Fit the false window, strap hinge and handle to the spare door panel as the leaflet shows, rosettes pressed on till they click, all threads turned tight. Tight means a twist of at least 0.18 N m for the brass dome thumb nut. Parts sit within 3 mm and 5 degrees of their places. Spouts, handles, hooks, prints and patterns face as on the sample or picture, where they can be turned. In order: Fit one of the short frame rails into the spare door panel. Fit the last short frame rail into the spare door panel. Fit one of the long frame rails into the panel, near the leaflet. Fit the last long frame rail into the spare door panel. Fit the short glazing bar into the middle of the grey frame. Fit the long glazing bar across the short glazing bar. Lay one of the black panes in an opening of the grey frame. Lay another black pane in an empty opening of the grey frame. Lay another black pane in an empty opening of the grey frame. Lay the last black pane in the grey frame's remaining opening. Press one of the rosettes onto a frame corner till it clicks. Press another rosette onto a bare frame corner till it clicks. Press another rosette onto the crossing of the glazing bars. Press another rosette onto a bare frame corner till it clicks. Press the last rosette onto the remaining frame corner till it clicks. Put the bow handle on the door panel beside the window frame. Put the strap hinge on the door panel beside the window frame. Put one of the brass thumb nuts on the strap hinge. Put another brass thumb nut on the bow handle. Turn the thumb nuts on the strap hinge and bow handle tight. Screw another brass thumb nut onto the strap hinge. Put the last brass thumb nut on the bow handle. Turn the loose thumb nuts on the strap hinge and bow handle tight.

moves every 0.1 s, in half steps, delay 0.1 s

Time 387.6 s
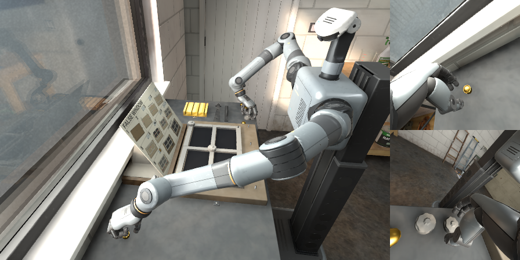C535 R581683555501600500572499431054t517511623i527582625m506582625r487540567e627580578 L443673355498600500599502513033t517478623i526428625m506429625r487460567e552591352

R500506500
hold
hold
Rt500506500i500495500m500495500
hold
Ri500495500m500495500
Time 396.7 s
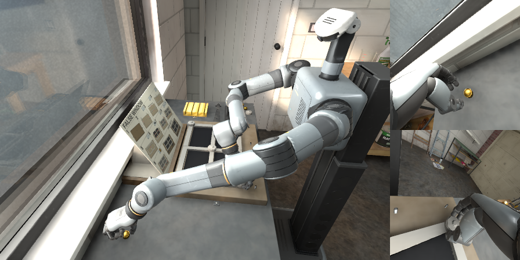C535 R544671409501600499560499420037t517518623i526571625m506572625r486543557e553621511 L438675355498600500599502513033t517478623i526428625m506429625r487460567e548595357

R500460506t500498500i500502500m500503500
R498466533500502500500t500493500i501508500m500508500r500498504 L500498500500500500500
R492478563500506500500i501509500m500509500r500499505
R488490588500508500500r500499505e513492584
R487496604500510500500r500499505
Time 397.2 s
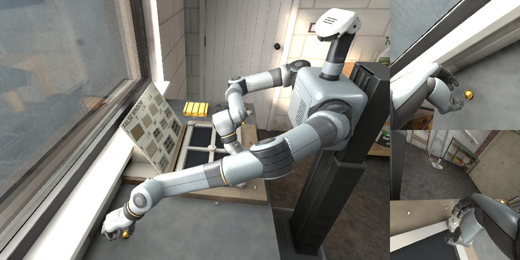C535 R542664421500600498557499418053t517512623i527580625m506581625r487542561e554618524 L438676355498600500599502513033t517478623i526428625m506429625r487460567e547596358

R490498607501512499500r500499504
R494500605501514499500r500499504
R497500605500516500500
R499502606501516499500e559488593
R503504607501518499500e566482588
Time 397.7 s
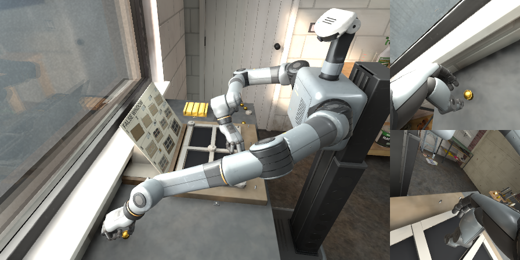C535 R541664451500600498544499410054t517511623i527581625m506582625r487541567e567616551 L438675355498600500599502513033t517478623i526428625m506429625r487460567e547595358

R504504606501522499500e574476585
R509504604501524499500
R511502604500524500500
R514504607500526500500
R517504604500528497500
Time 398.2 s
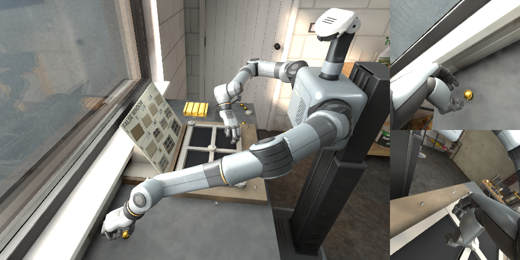C535 R544665481499600498522498403054t517511623i527581625m506582625r487541567e591608572 L438676355498600500599502513033t517478623i526428625m506429625r487460567e547595358

R520504604501530499500
R523504604500532500500
R525504601500534500500
R528504600501536499500
R531504597501536499500
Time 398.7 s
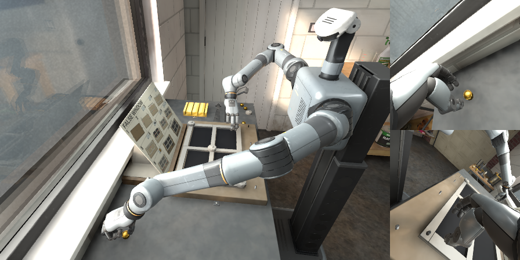C535 R551666509499600498491498400054t517511623i527581625m506582625r487541567e620588579 L438675355498600500599502513033t517478623i526428625m506429625r487460567e547595358

R533502594501536499500
R532502590501536499500
R533504589500536500500
R536508586500538500500e548442465
R537510582501538499500
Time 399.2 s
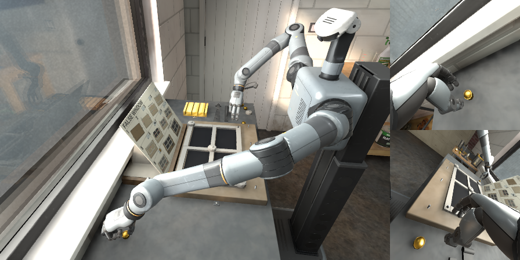C535 R560667534498600498457498410054t517511623i527581625m506582625r487541567e636564570 L438676355498600500599502513033t517478623i526428625m506429625r487460567e547595358

R537510579501536499500
R537510576501536499500
R539510573500536500500
R539510570500536500500e540494482
R541512569501536499500e543504485
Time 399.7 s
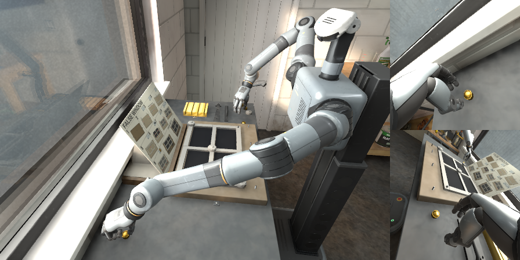C535 R570669555497600499428498431054t517511623i527581625m506582625r487541567e646558564 L438676355498600500599502513033t517478623i526428625m506429625r487460567e547595358

R540512566500536497500e540506485
R540514566499536499500e539508487
R540516563500536500500e538512488
R533520551501528499500e528514493
R525522538501522499500e518514498
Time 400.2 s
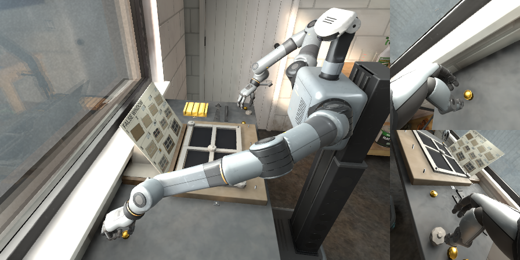C535 R581674572498600499410498458054t517511623i527581625m506582625r487541567e656561561 L438675355498600500599502513033t517478623i526428625m506429625r487460567e547595358

R514514520
hold
hold
hold
hold
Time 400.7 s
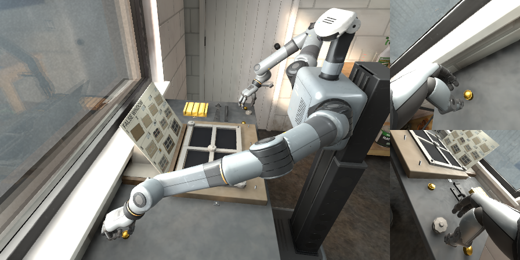C535 R583675574498600500407498462054t517511623i527581625m506582625r487541567e657563561 L438675355498600500599502513033t517478623i526428625m506429625r487460567e547595358

hold
R499500499
hold
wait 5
R505504494500488500500 L502512515
R511506488500476500500e513520504 L502526528
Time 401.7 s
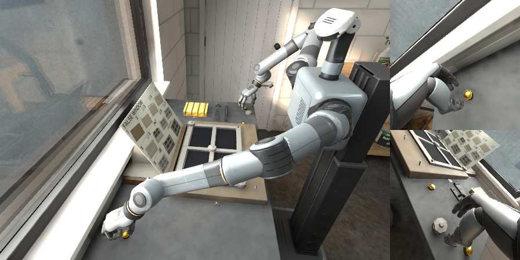C535 R583676574498600500408498461054t517511623i527581625m506582625r487541567e657563561 L438676355498600500599502513033t517478623i526428625m506429625r487460567e547596358

R512508487500470500500 L500532524
R512508489500468500500 L499532510
R512508489500470500500 L500526500
R512510487501472499500 L500518497
R507518493501482499500 L500506500500500500500
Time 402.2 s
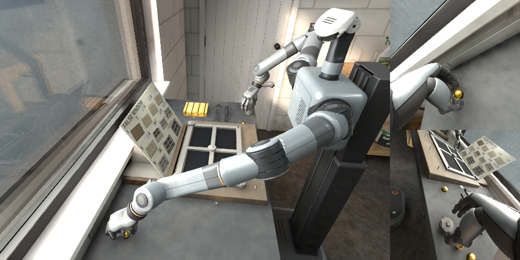C535 R586678571498600499423498437054t517511623i527581625m506582625r487541567e658567563 L438684359498600500599502513033t517478623i526428625m506429625r487460567e546600360

R501528499
R500526500
R500516500
hold
hold
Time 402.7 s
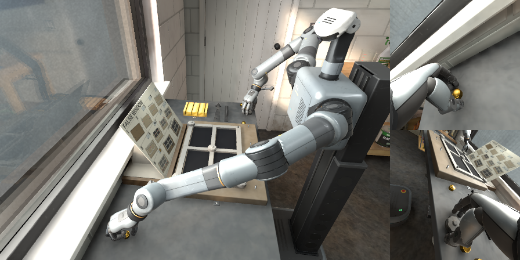C535 R587684570499600500426499433054t517511623i527581625m506582625r487541567e654569566 L438684359499600500599502513033t517478623i526428625m506429625r487460567e546600360

hold
hold
Rt500506501i500495500m500495500 Lt500496500i499505500m500505500
hold
Rt500505500i500495500m500494500 Lt500496500i499506500m500505500
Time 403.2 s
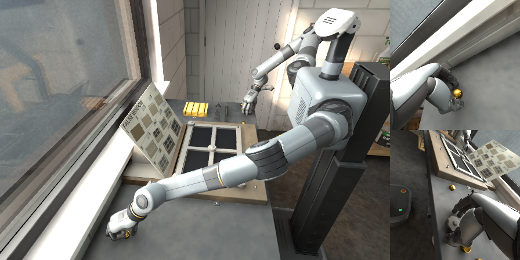C535 R587683570499600500426499433050t517513624i526579625m506580625r487541567e655569566 L438684359499600500599502513029t517476623i526431625m506431625r487460567e546600360

Rt500504500i499495500m500494500 Lt500496500i499506500m500505500
R500502500t500504500i499494500m500494500 Lt500496500i499506500m500505500
Rt500504500i499494500m500494500 Li500504500m500505500
Rt500505500i499494500m500494500 Lt500501500i500500499m500506500
Rt500501500i499494500m500499500 Lt500497499i500504499m500501499
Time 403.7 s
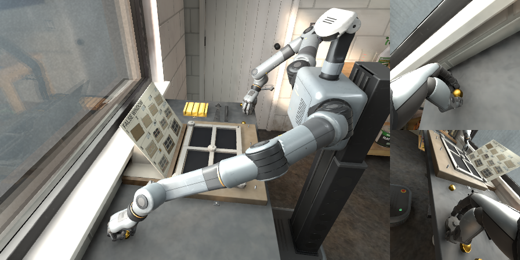C535 R587683570499600500426499433037t517517624i526571625m506571625r487541567e655569566 L438684359498600500599502513020t517473624i525437625m506438625r487460567e546600360

Rt500503499i500498499m500498499 Lt501492498i500506498m500502498r500500499
Rt500509498i500497499m500496498r500500498 Lt501488497i499507499m500502498r500500497
Rt501515497i500495498m500494497r500500497 Lm500503499
Rt501514498m500495498 Lt501490498r500500497
Rt501510499i500496499r500500497 Lr500500497
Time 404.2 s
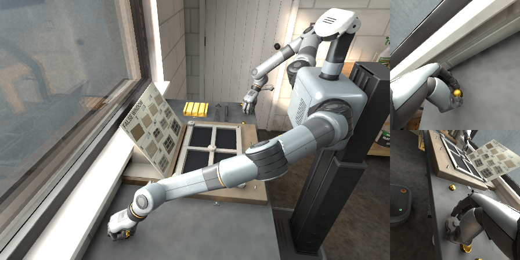C535 R587683570499600500426499433035t517518623i526569624m506570624r487541564e654569566 L438684359498600500599502513018t517472623i525437625m506439624r487460564e546600360

Rr500500497 Lr500500497
hold
Rm500496499r500500497 Lr500500497
hold
R500488500
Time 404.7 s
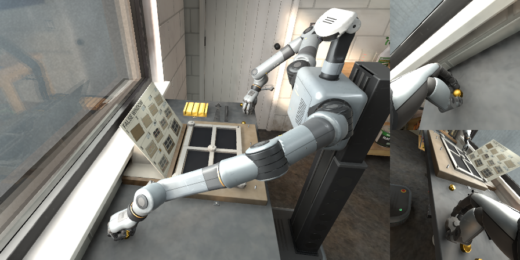C535 R587683570499600500426499433035t517518624i526569624m506570624r487541560e654569566 L438684359498600500599502513018t517472623i525437625m506439625r487460560e546600360

R500466500t501512498i500495499m500495499r500501497 Lr500499498
R495454490500494500500t501510498i500496499
R488458471500480500500
R481468459499470501500r500501499 Lr500499499
R476478455499466501500
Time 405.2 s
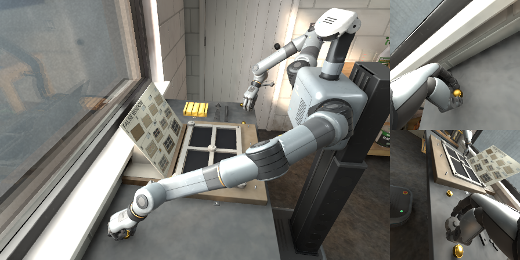C535 R585674566499600500433499426035t517519623i526569624m506570625r487542557e658566563 L438684359498600500599502513018t517472623i525437625m506439625r487459557e546600360

R473484452500464500500
R475486450500464500500
R477486450500464500500
R476486449500462500500
R475488450500462500500
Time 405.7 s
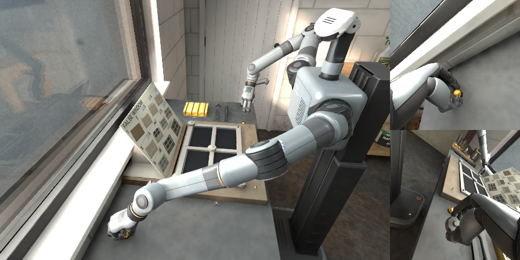C535 R578670552499600500462499407035t517519623i526569624m506570625r486542557e651568567 L438684359498600500599502513018t517472623i525437625m506439625r487458557e546600360

R476490452499464499500
R476490452499464499500
R476490449500464500500
R476492449499464501500
R477492450499464501500
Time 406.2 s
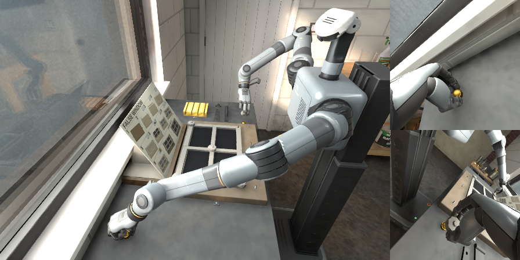C535 R572667538500600499497499400035t517519623i526569624m506570625r486542557e640572573 L438684359498600500599502513018t517472623i525437625m506439625r487458557e546600360

R476494452500464500500t501512498i500495499m500494498
R476494452500464500500t501513498i500494499
R475496450500464500500t501514498m500493498
R477496450500464500500
R477498450500464500500
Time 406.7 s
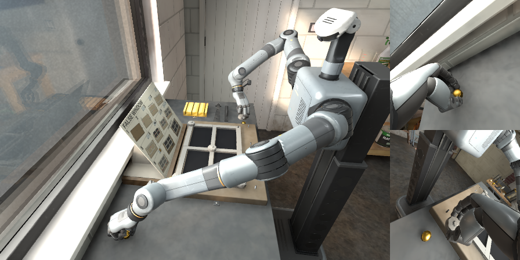C535 R565666525500600499532499405034t517519623i526569624m506570625r486542557e622577577 L438684359498600500599502513018t517472623i525437625m506439625r487458557e546600360

R476500452500464500500
R478504456500468500500
R481512461500472500500
R487512472499482501500
R497506489499492501500t501509499i500496499m500495499
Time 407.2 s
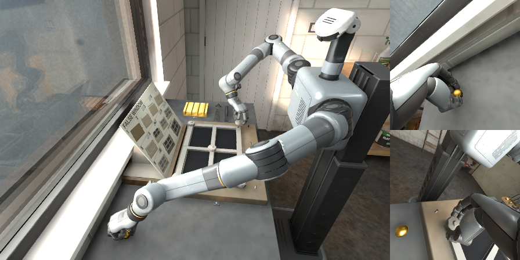C535 R559667513501600499559499419034t517519623i526569625m506570625r486542557e605583576 L438684359498600500599502513018t517473623i525438625m506439625r487458557e546600360

hold
Lt502490498r500499499
hold
hold
hold
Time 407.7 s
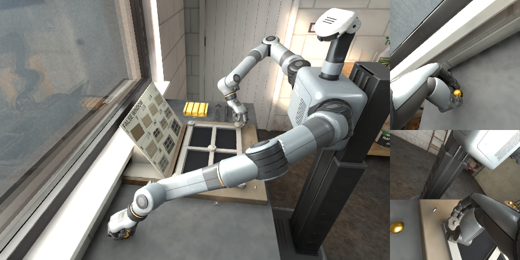C535 R559668512500600499561499420035t517518624i526569624m506570625r486542557e605583576 L438684359498600500599502513018t517473624i525438625m506439625r486457556e546600360

hold
hold
R501504501501500499500
R501508501
R501508501
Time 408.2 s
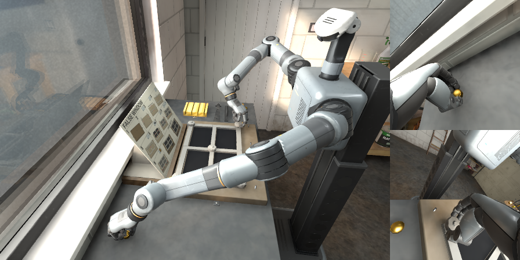C535 R559668512501600499561499420035t517518624i526569624m506570625r486542557e604584576 L438684359498600500599502513018t517472624i525437625m506439625r486457556e546600360

R501508501501502501500
R500510500
R500510500500500500500
R500510500
R500510500e490500496
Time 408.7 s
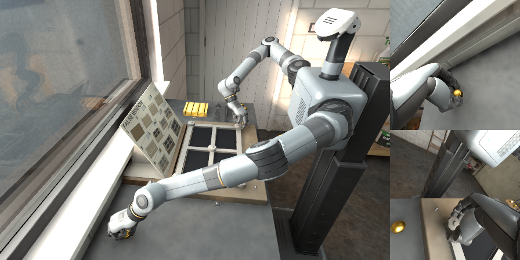C535 R559671512501600500560499420035t517518624i526569624m506570625r486542557e604585576 L438684359498600500599502513018t517472624i525437625m506439625r486457556e546600360

R500506500
R500502500
Rt502511498i500495499m500494498
Rt502513498
Rt502517497i499493499m500492497
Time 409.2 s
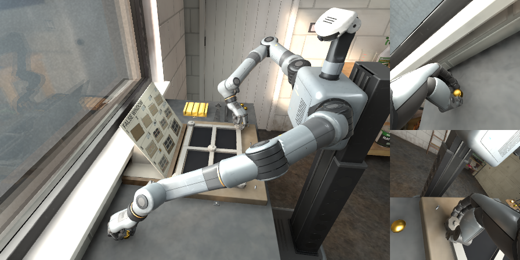C535 R559672512501600500560499420034t517519624i526569624m506570625r486542557e603584576 L438684359498600500599502513018t517472624i525437625m506439625r486457556e546600360

R500504500t502527493i499488497m500487495r500500501
Rt503531491i499485496m500485494
R500508500t503532490i499484495m500484494r500501500
R501512499
R501516499i499485496r500500499
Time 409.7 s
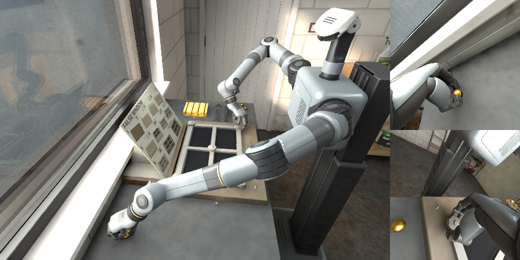C535 R559672512500600500560500420032t517520623i525568624m506569624r486543557e603584576 L438684359498600500599502513018t517472624i525437625m506439625r486457556e546600360

R500518500m500485495
R500518500
R500520500
hold
hold
R499510501
